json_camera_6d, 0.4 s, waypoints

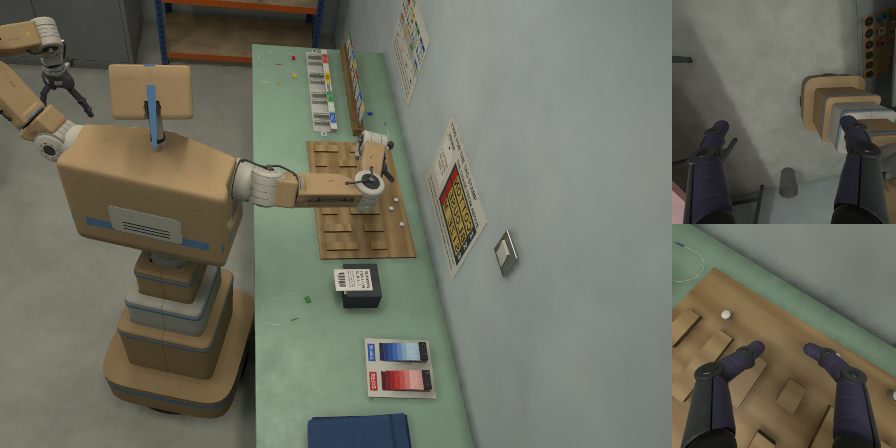R 174 -184 2010, 34 23 91, 61 68 -40, 46, tips 0 -31 146, 0 31 147. L -846 -364 1758, -15 60 79, 98 22 2, 126, tips 0 75 146, 0 -74 147. Base. Camera 1528, 15 -60 -79
{"right": {"position": [0.174, -0.184, 2.010], "rotation": [0.716, -0.692, -0.091, 0.611, 0.684, -0.399], "gripper": 0.046, "thumb": [0.000, -0.031, 0.146], "index": [0.000, 0.031, 0.147]}, "left": {"position": [-0.846, -0.364, 1.758], "rotation": [0.159, -0.771, 0.617, 0.976, 0.217, 0.020], "gripper": 0.126, "thumb": [0.000, 0.075, 0.146], "index": [0.000, -0.074, 0.147]}, "base": [0.000, 0.000, 0.000]}

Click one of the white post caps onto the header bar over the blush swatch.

{"right": {"position": [0.161, -0.257, 2.075], "rotation": [0.657, -0.750, -0.080, 0.684, 0.638, -0.353], "gripper": 0.046, "thumb": [0.000, -0.032, 0.146], "index": [0.000, 0.031, 0.147]}, "left": {"position": [-0.846, -0.363, 1.758], "rotation": [0.159, -0.771, 0.617, 0.976, 0.217, 0.020], "gripper": 0.126, "thumb": [0.000, 0.075, 0.146], "index": [0.000, -0.074, 0.147]}, "base": [0.000, 0.000, 0.000]}
